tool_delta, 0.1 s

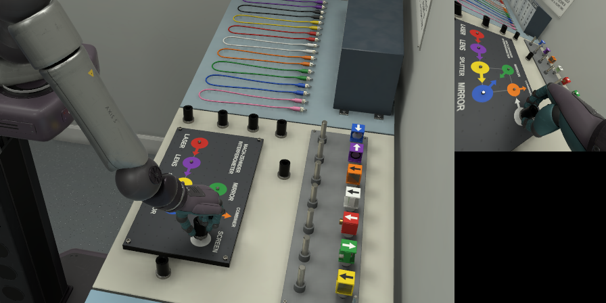R -51 867 807, 3 100 2, 84 -4 54, 18, tips 16 29 124, 24 61 126, 7 63 125, -10 43 56, -22 42 51. Base. Camera 915, 0 64 77, 100 0 0

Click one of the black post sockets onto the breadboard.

R499500502501502500485t501511497i499495499m500494498r500500500l501499501 B500500500
